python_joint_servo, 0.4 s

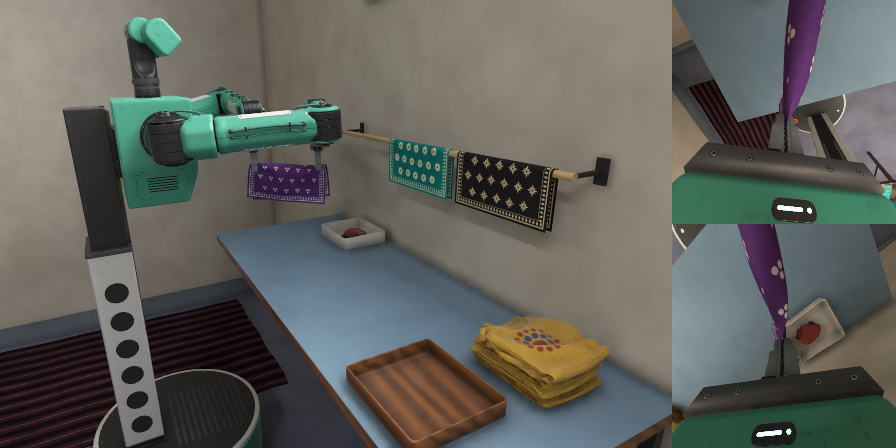R joints 93 14 -88 86 -88 89 -81, 609 26 328, 3 6 -100, 46 88 6, 2. L joints 101 40 -94 133 97 -89 64, 399 134 328, 1 5 -100, -46 -88 -5, 2. Torso joints 738. Base. Camera -67 -1464 637, 42 85 -31, 89 -45 -3
right.servo_j([1.623, 0.252, -1.540, 1.498, -1.534, 1.554, -1.413])
right.gripper.move(0.002)
left.servo_j([1.763, 0.702, -1.646, 2.313, 1.697, -1.556, 1.120])
left.gripper.move(0.002)
torso.move(0.738)
base.move(0.000, 0.000, 0.000)

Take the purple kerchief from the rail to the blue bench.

right.servo_j([1.545, 0.122, -1.598, 1.408, -1.591, 1.504, -1.632])
right.gripper.move(0.004)
left.servo_j([1.640, 0.692, -1.726, 2.389, 1.536, -1.472, 1.474])
left.gripper.move(0.000)
